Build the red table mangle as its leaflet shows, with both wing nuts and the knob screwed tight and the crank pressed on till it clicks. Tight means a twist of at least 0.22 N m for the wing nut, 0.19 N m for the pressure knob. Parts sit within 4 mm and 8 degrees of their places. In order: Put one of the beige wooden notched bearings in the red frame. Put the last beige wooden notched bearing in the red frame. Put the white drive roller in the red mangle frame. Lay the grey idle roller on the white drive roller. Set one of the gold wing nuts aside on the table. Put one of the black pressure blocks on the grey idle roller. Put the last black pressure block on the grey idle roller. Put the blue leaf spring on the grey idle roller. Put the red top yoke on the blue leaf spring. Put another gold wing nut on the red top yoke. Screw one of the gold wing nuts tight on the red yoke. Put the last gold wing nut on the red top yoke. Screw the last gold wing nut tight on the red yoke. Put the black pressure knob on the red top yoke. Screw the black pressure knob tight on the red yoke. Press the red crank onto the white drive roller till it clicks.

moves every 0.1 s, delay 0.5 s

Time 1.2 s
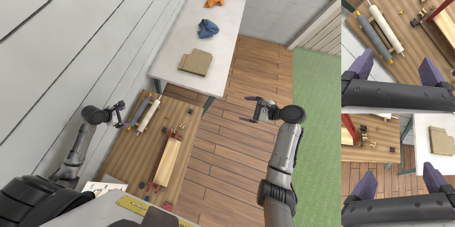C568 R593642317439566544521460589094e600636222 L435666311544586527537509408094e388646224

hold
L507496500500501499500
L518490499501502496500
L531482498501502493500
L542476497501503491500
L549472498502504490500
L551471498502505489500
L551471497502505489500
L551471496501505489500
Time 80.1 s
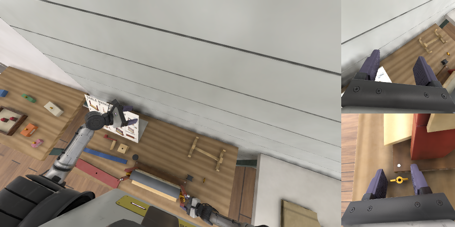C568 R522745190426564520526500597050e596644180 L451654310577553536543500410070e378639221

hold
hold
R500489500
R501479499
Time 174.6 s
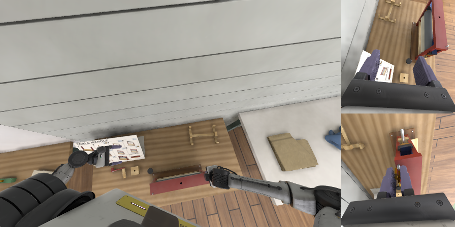C568 R558699235500600500519500402013e625608220 L434674260580558515519500402070e371614182

R500500500500553500500e498510479
R501500500500533499500
R500500500501513500500
R500500501501502500500
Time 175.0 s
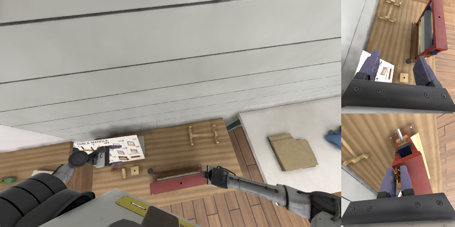C568 R558702235500600500483500401013e624612216 L434674260580558515519500402070e371614182

R500500500500500500500
R500500500499501500500
R500503500500508500500
R500505500500518500500
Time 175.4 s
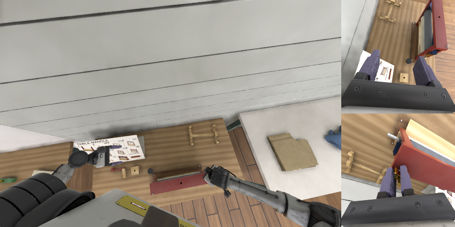C568 R558703235500600500430500429013e624617207 L434674260580558515519500402070e371614182

R500504500500532500500
R501502501500541500535
R501502501500530500500
R501502501500513500500
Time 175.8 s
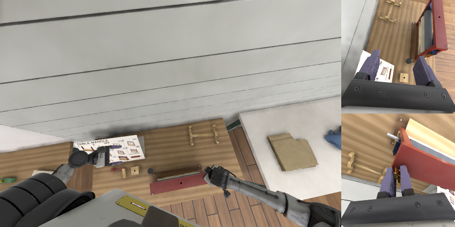C568 R558703235500600500428500431013e624617207 L434674260580558515519500402070e371614182

hold
hold
hold
hold
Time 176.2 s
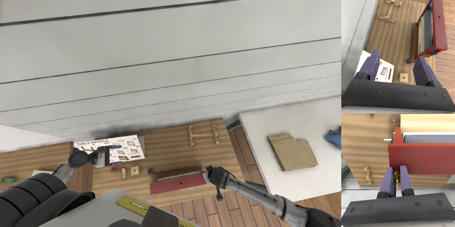C568 R558704235500600500405500470013e622620202 L434674260580558515519500402070e371614182

hold
R501499500
R506499501
R510500505
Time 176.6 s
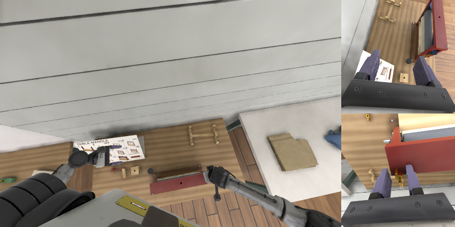C568 R558704235500600500403500475037e622621200 L434674260580558515519500402070e371614182

R505500515500499500500e500498511
R498500525500498500500e496502520
R502500524e498500516
R512500514500498500500
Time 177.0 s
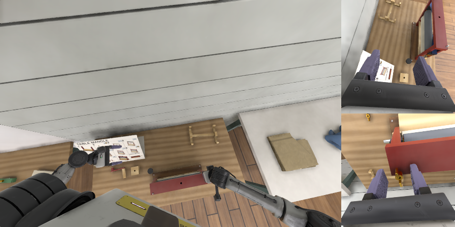C568 R558704235500600500403500475048e622621200 L434674260580558515519500402070e371614182

R519500506500498500500
R521500501500498500500
R518499490501498499500
R512500475500498500500
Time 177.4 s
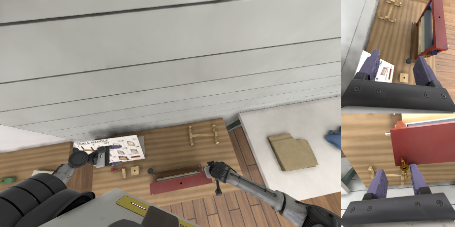C568 R559704243500600500404500473048e622620204 L434674260580558515519500402070e371614182

R508500467500498500500
R508500467500498500500
R499500476500498500500
R488501486500498500500
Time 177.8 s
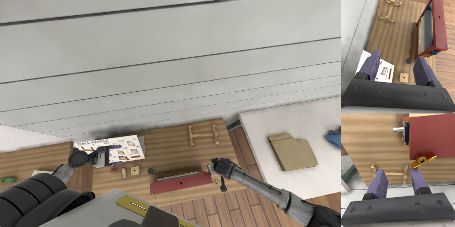C568 R567704245500600500404500471048e624617205 L434674260580558515519500402070e371614182

R480501493499498500500
R478501499499498500500
R480501511500498501500
R484500523500497501500e492509523
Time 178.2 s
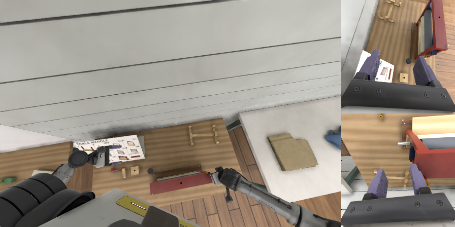C568 R571704233500600501405500468048e627613196 L434674260580557515519500402070e371614182

R487500533
R488499535501498500500
R498500525500498500500
R511500515500498500500
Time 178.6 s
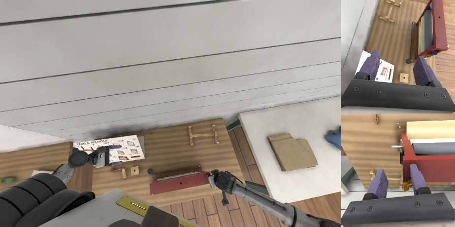C568 R564704231500600500406500465048e626616196 L434674260580558515519500402070e371614182

R519500510
R521499505500498499500
R519499492
R515500477500498500500
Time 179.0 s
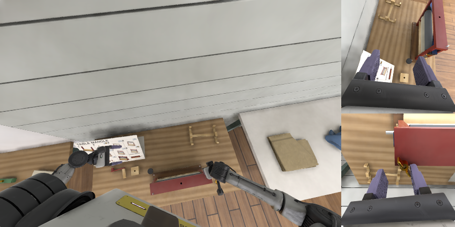C568 R559704243500600500407500462048e622620205 L433674260580558516519500402070e371614182

R513501468500498500500
R513500468500498500500
R502500477500498500500
R489500485500498500500
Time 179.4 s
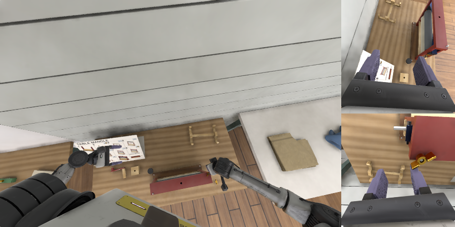C568 R565704246500600500408500460048e623617206 L434674260580558515519500402070e371614182

R481501491500498500500
R478501496500498501500e494509509
R479501509500498501500e492510517
R483500521500498500500e491511521
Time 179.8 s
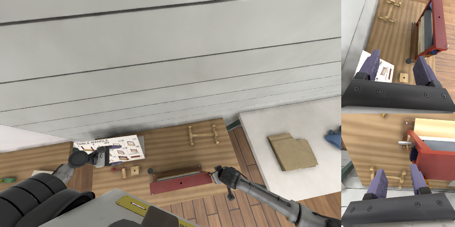C568 R571704234500600500409500458048e627613198 L434674260580557515519500402070e371614182

R490500519
R495499511
hold
hold
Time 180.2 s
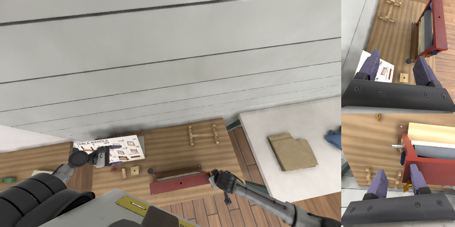C568 R564704231500600500411500455048e626615197 L434674260580558515519500402070e371614182

R494501512500499500500
R489501523500498500500
R496500525500498500500
R509499517500498500500
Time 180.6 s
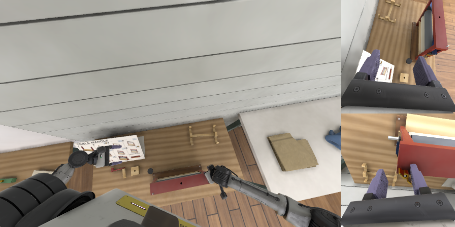C568 R560704237500600500411500454048e623618203 L434674260580558515519500402070e371614182

R518499511500498500500
R520499507500498500500
R520499494500498500500
R517500478500498500500
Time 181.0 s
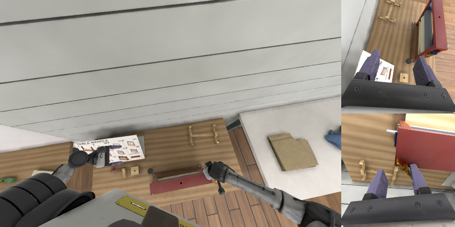C568 R558704243500600500412500452048e622620207 L433674260580558515519500402070e371614182

R516501469500498500500
R515501470500498500500
R505500477500498500500
R491500483500498500500
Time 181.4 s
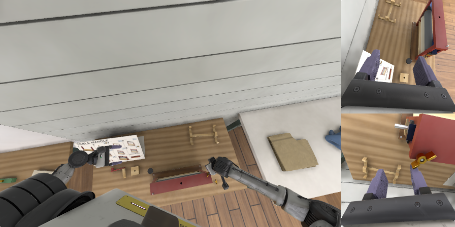C568 R564704247500600500413500450048e623617208 L434674260580558515519500402070e371614182

R483500488500498500500
R479500493499498500500
R479500506499498500500e492510516
R479501520500497501500
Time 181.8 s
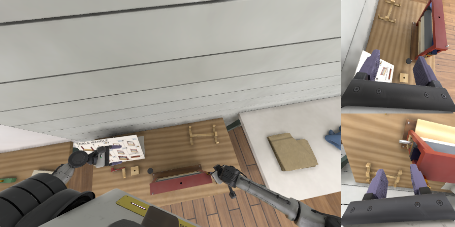C568 R571704236500600500415500448048e627613199 L434674260580557515519500402070e371614182

R480500530
R481500531500498500500
R493501525500498500500
R508500517500498500500
